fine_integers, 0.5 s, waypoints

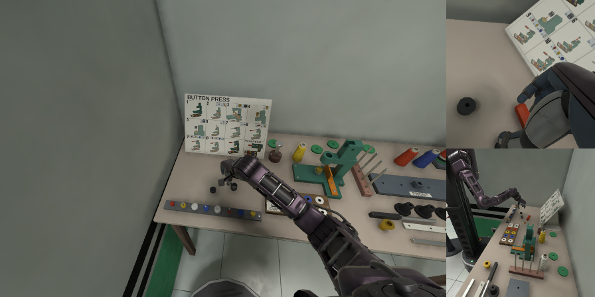R 508 -75 100, -2 8 -100, 97 24 0, 27, tips 13 12 104, 13 66 106, 5 37 62, -8 33 55, -18 32 50. Base. Camera 129 -13 700, 66 -9 -75, -14 -99 0
50759,-7522,9957,-18910,-24249,-796,2659,1310,1217,10442,1265,6621,10581,503,3651,6187,-842,3346,5520,-1811,3243,5016,0,0,0

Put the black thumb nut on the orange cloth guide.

50961,-2501,8457,-15979,-27014,-31,2708,1316,1225,10443,1267,6665,10572,477,3664,6171,-844,3348,5535,-1753,3249,4948,8,-2,0
